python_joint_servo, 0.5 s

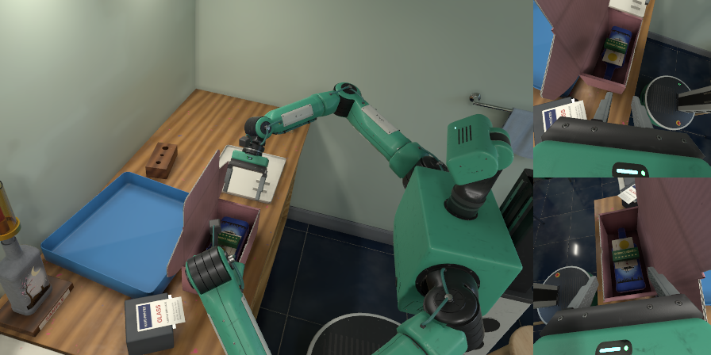R joints 107 44 -105 96 -48 54 -49, 624 -107 191, 4 67 -74, 100 -4 1, 93. L joints 61 43 -31 99 -81 101 -35, 589 220 218, 2 -62 -79, -100 -6 3, 36. Torso joints 485. Base. Camera 453 813 995, 9 -78 -62, -97 -20 11
right.servo_j([1.868, 0.775, -1.826, 1.678, -0.846, 0.945, -0.851])
right.gripper.move(0.093)
left.servo_j([1.065, 0.745, -0.534, 1.733, -1.409, 1.764, -0.608])
left.gripper.move(0.036)
torso.move(0.485)
base.move(0.000, 0.000, 0.000)

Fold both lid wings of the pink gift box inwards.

right.servo_j([2.088, 0.799, -1.908, 1.551, -0.919, 1.337, -0.860])
left.servo_j([1.462, 0.672, -0.950, 1.339, -1.415, 1.810, -0.861])
torso.move(0.484)
